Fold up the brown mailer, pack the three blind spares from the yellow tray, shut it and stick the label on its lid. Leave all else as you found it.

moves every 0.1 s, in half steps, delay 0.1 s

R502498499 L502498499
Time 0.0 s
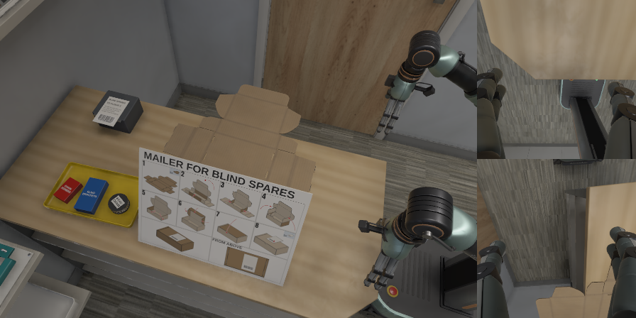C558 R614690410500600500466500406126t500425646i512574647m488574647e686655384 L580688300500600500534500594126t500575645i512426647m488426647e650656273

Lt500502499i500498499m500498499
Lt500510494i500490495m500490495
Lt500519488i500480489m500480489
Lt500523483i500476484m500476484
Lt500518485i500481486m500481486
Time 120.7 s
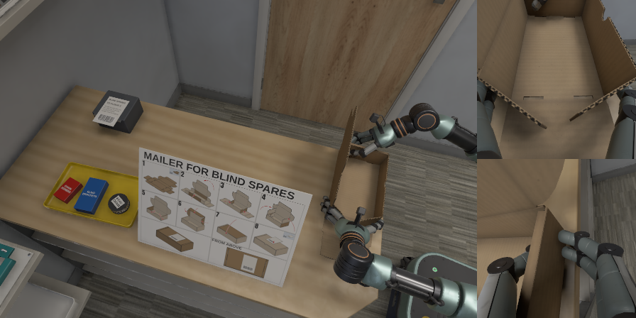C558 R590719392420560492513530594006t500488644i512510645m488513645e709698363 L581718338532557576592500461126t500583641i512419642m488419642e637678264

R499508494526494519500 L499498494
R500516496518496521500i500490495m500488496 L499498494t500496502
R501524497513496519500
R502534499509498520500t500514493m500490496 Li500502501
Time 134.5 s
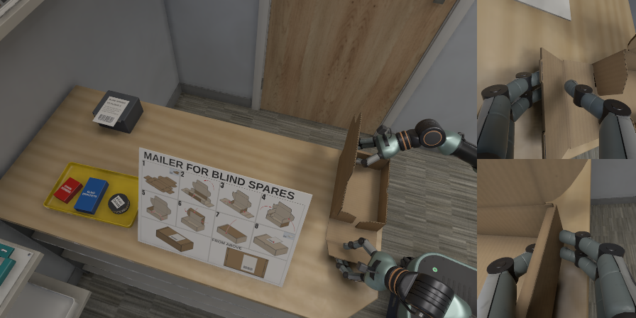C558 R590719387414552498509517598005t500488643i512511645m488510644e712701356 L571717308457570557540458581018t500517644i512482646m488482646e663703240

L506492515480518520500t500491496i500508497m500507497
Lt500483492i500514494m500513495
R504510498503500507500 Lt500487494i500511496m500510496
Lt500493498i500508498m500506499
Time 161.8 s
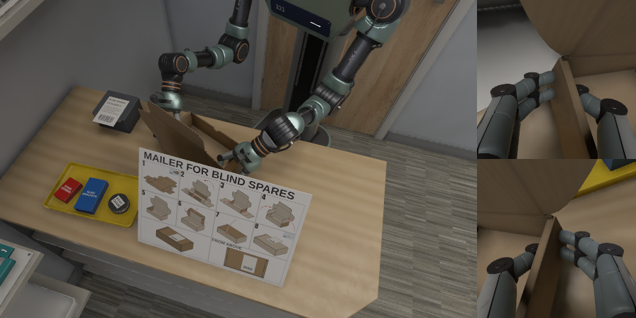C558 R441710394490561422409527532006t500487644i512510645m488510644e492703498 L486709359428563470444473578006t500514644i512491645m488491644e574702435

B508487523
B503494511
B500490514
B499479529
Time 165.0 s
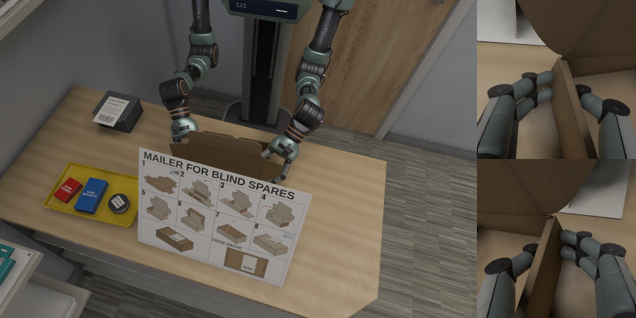C558 R463717378523562425404526492012t500484645i512513645m488513645e468707496 L518717365447563443417473548012t500517644i512487645m488488645e565706472

Rt500498500i500503500m500503500 Li500496501m500496501
R500494502t500496501i500506501m500506501 L501494504t500503501i500494501m500494502
R502474512t500495501 L502480510t500504501i500494501m500494502
R503452526t500494501i500506501m500507501 L503462518t500505501i500494501m500493501
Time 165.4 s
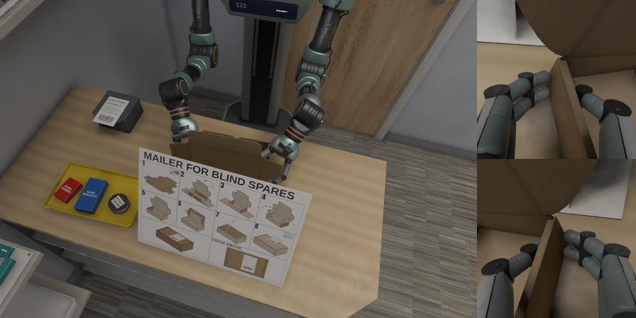C558 R463716378523562425404526492019t500481644i512518646m488518645e467707495 L519716366447563443417473548019t500519645i512483646m488483646e566706472

R498438543500500502500t500495501i500505501m500505501 L507448527i500495500
R488438557503498508500t500495501i500505500m500505501 L512442532t500503500i500496500m500496500
R469452573507496515500t500495500i500505500m500505501 L523438538
R452474584510494521500t500496500i500504500 L532444541
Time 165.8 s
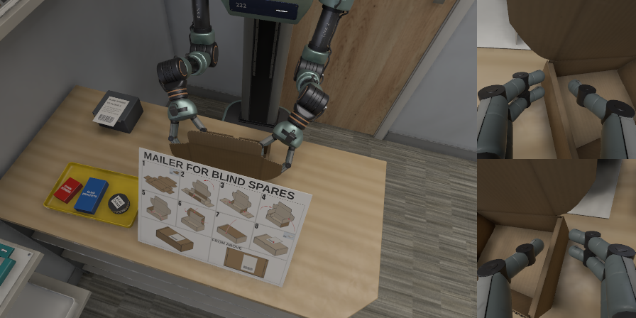C558 R460703391521564426403521491033t500474646i512525647m488524646e465708499 L522703372447563443417473548029t500524645i512477646m488477647e565707473

R445484589510492523500t500495500i500505500m500505500 L522464529
R443486590511492524500m500504500 L508486511
R440486592513492526500t500495500i500505500m500506500
R445488585511492524500i500504500
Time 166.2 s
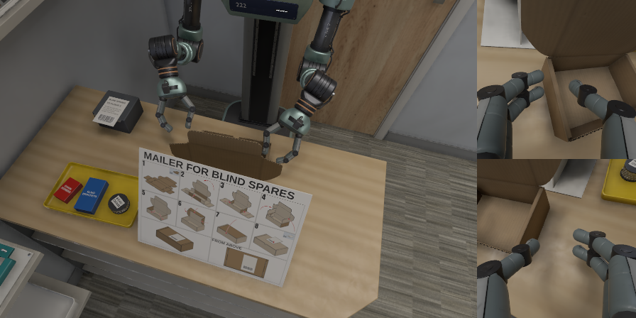C558 R448700410512573433401505487043t500469645i512530647m488530647e446708510 L524699376447563444417473548030t500524645i512477646m488477647e567707473

R465492555507496515500
R488496523
hold
hold
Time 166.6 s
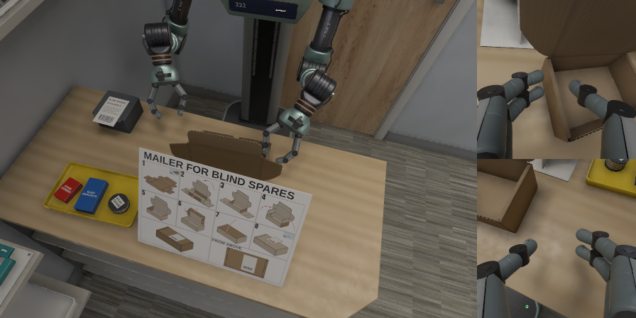C558 R444700417509575435401498485048t500467645i512532647m488532647e436706516 L524699376447563444417473548030t500524645i512476646m488477647e567707473

hold
hold
L503496504
hold
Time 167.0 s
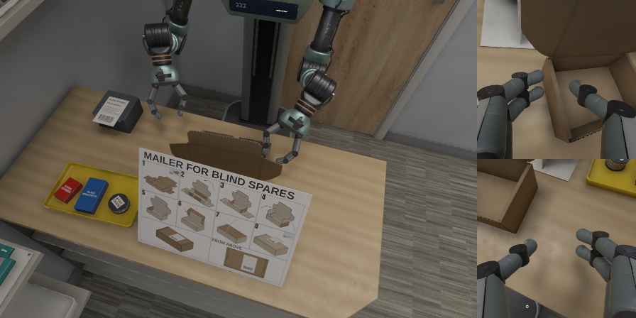C558 R444700417509575435401499485048t500467645i512532647m488532647e436706516 L524699376447563443417473548030t500524645i512476646m488477647e568707473

hold
L502498502
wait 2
R500494502 L500494502
R500482502e498484498 L500482502e500484500
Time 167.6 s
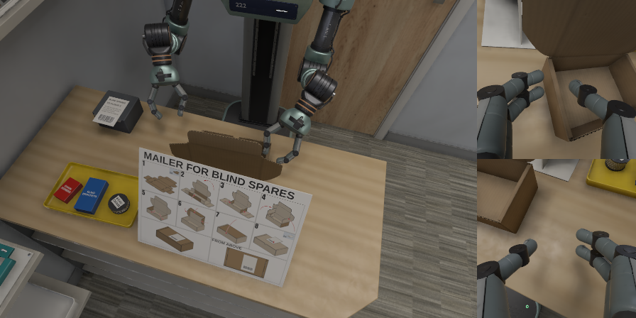C558 R444700416509575435401499485048t500467645i512532647m488532647e436706516 L525699376447563444417473548030t500524645i512476646m488477647e568707473

R500466502e498466500 L500466502e500466500
R500450502e498454498 L502452502e500454498
R503444504e497452492 L503444504e499452494
R502448502e499456492 L502446502e499454494
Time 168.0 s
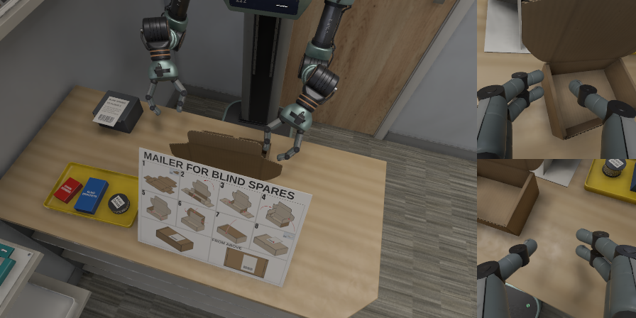C558 R444693416509575435401499485048t500467645i512532647m488532647e435700516 L525693376447563443417473548030t500524645i512476646m488477647e568701473

R500454500e499458496 L500454500e499456496
R500458500e500458498 L500460502e500458500
R500456502e500458498 L500458502e500458500
R503460504e502458502 L500460502e500458502
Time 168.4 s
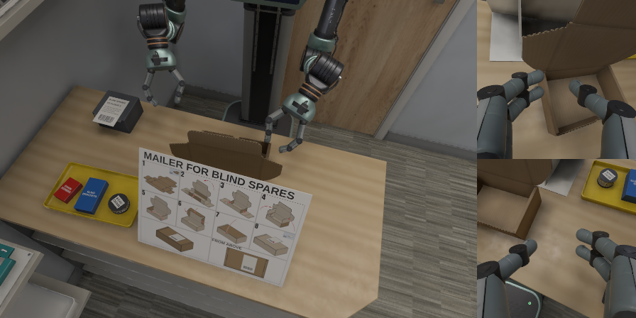C558 R444682416509576435401499485048t500467645i512532647m488532647e435688515 L525681376447563444417473548030t500524645i512476646m488477647e568690472

R502470502e505462507 L502470502e503462506
Re505478505
hold
hold
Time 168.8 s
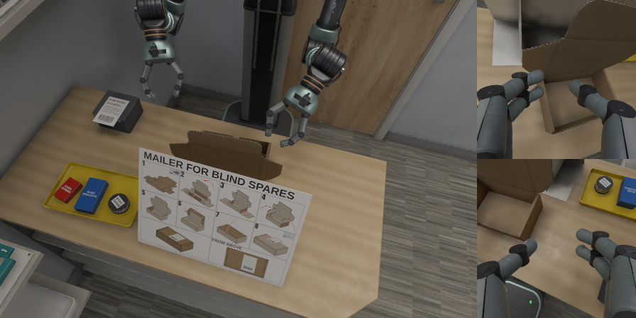C558 R444678416509575435401499485048t500467645i512532647m488532647e436683516 L525677376447563444417473548030t500524645i512476646m488477647e568685473

R500496502
L500496502
B500500502
B502499512
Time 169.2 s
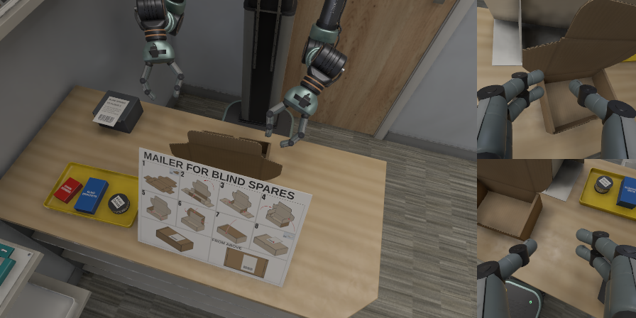C558 R444678416509575435401499485048t500467645i512532647m488532647e435683516 L525677376447563444417473548030t500524645i512476646m488477647e568685473

B505497529
R502498500 B508495547
B510494558
B511494561
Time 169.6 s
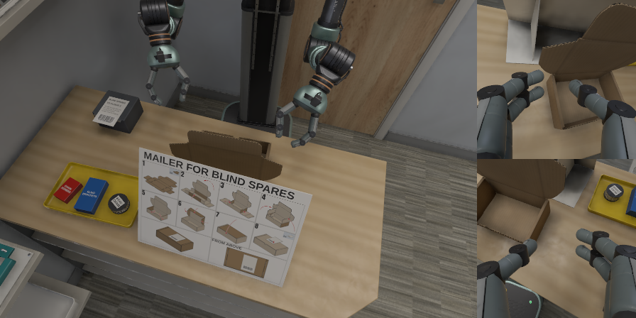C558 R451677409514575436403499478048t500467645i512532647m488532647e435683508 L535677375451563439413473542030t500524645i512476646m488477647e570685475

B510494557
B508496546
B505497530
hold
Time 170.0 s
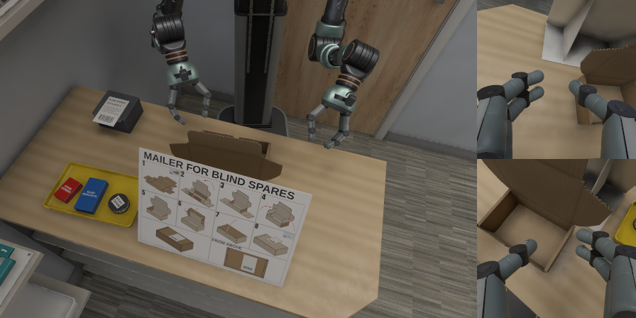C558 R469678393525576439408499461048t500467645i512532647m488532647e437683487 L558677374462563432407473526030t500524645i512476646m488477647e576685480

hold
hold
hold
hold
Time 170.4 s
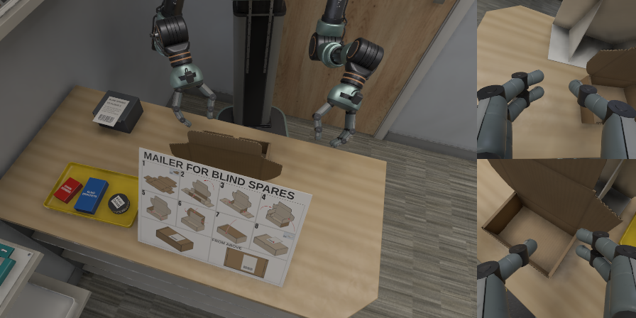C558 R470677393525575439408499460048t500467645i512532647m488532647e436683487 L559677375463563432407473525030t500524645i512476646m488477647e575685480

R470504496502498500500t500498500i500502500m500502500
R438508491504498502500
R419510490504496502500t500497500i500503500m500503500
R407512485504496500500
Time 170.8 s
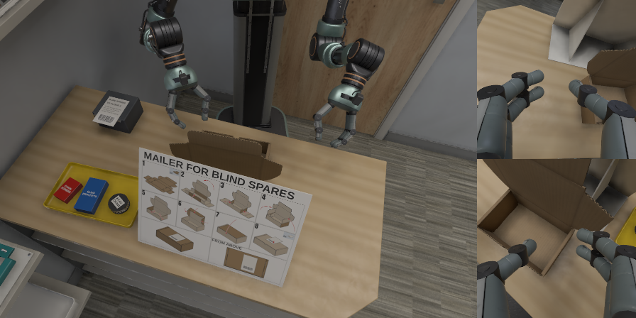C558 R464679392525577441409498459050t500466645i512533647m488533647e424678488 L559677374463563432407473525030t500524645i512476646m488477647e576685480

R401514478504496500500t500497500i500503500m500503500
R404518465504496502500
R410524451506496502500t500496500i500504500m500504500
R417530437506496502500t500497500m500503500
